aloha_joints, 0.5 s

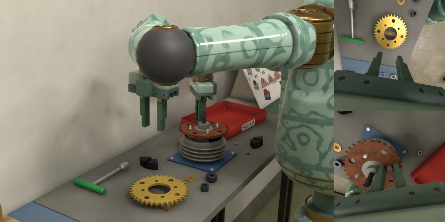R joints 79 17 -90 98 108 -106 71, 418 -25 957, 0 0 -100, 69 -72 0, 21. L joints 96 72 -94 128 122 -106 -1, 359 306 1051, 0 0 -100, -100 1 -1, 34. Torso joints 390. Base. Camera -196 1081 1402, 53 -79 -32, -83 -56 0
[1.674, 1.254, -1.634, 2.239, 2.133, -1.852, -0.009, 0.31, 1.378, 0.297, -1.576, 1.707, 1.878, -1.842, 1.237, 0.19, 0.390, 0.000, 0.000, 0.000]

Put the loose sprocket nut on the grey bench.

[1.673, 1.254, -1.634, 2.238, 2.131, -1.851, -0.010, 0.31, 1.479, 0.291, -1.696, 1.707, 1.898, -1.705, 2.371, 0.19, 0.391, 0.000, 0.000, 0.000]
